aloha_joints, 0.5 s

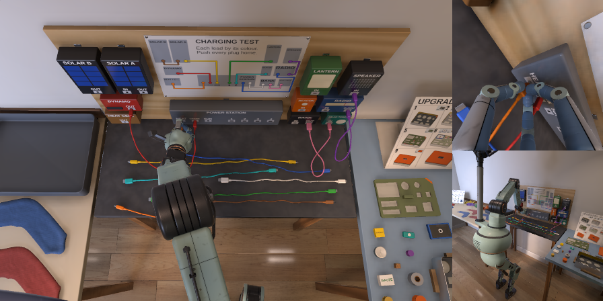R joints -24 47 101 29 -36 44, 636 234 851, 83 9 -55, 36 -84 41, 5, tips 0 -14 145, 4 3 142, -11 7 145. Torso joints 263. Base. Camera 172 38 1877, 35 3 -94, 9 -100 1
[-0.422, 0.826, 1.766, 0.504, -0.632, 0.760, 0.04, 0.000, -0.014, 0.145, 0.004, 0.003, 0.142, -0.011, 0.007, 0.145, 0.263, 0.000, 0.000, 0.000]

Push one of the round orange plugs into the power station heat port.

[-0.418, 0.833, 1.745, 0.507, -0.621, 0.752, 0.00, -0.001, -0.001, 0.139, -0.003, -0.002, 0.137, 0.003, -0.007, 0.135, 0.263, 0.000, 0.000, 0.000]
